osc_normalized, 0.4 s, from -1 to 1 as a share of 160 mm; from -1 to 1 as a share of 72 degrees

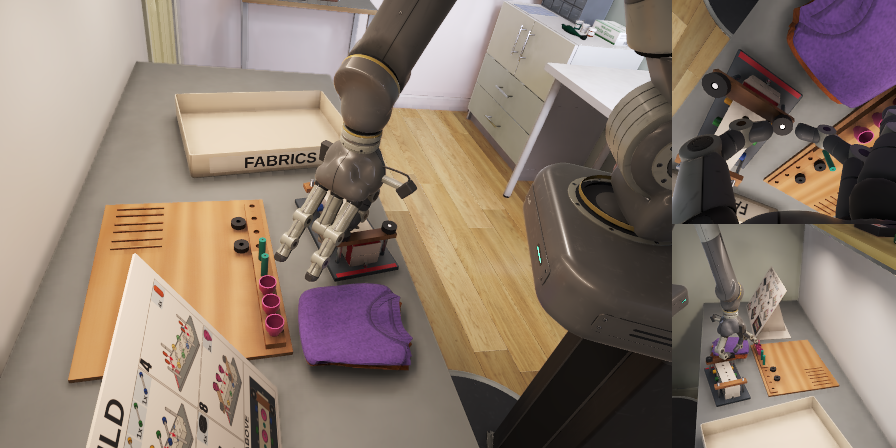R 429 -35 83, 0 0 -100, 39 92 0, 27, tips 0 -26 158, 30 124 157, 0 24 160, -30 125 157. Camera 368 574 588, 10 -77 -62, -96 -23 14

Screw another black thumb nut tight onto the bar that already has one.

[-0.011, 0.002, 0.002, -0.002, 0.003, 0.652, 0.65, 0.000, 0.000, 0.000, 0.000, 0.000, 0.000, 0.000, 0.000, 0.000, 0.000, 0.000, 0.000]
